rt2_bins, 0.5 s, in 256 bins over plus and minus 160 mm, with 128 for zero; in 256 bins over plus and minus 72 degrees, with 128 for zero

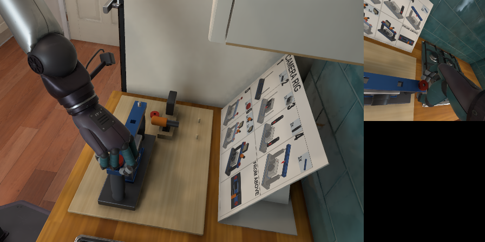R 542 69 160, -2 -1 -100, 98 -21 -2, 37, tips 15 21 124, 24 73 125, 6 74 125, -10 40 66, -21 39 59. Camera 753 -267 643, -18 72 -68, 94 33 10

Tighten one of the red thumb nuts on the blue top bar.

0 128 129 128 128 128 174 157 128 128 128 128 128 128 128 128 128 128 128 128 128 128 128
